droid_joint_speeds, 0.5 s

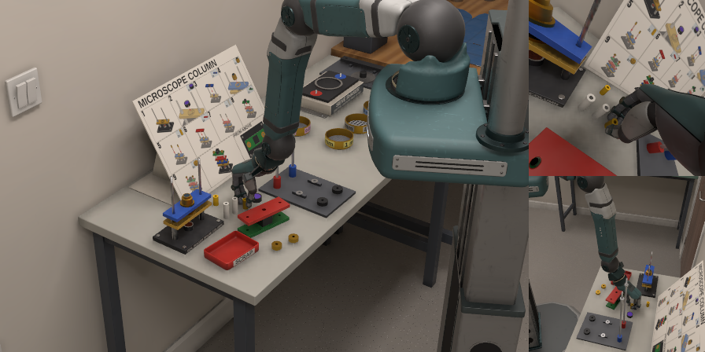R joints 46 95 78 -29 0, 441 -369 24, -1 1 -100, 70 -71 -1, 6, tips 15 35 124, 24 57 125, 6 56 125. Torso joints 922. Base. Camera 172 1423 1220, 10 -84 -53, -99 -12 0

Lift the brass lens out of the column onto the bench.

[-0.02, -0.30, 0.35, -0.05, 0.00, 0.60, -0.001, -0.031, 0.000, 0.000, 0.036, 0.000, 0.000, 0.040, 0.000, 0.000, 0.000, 0.000, 0.000]
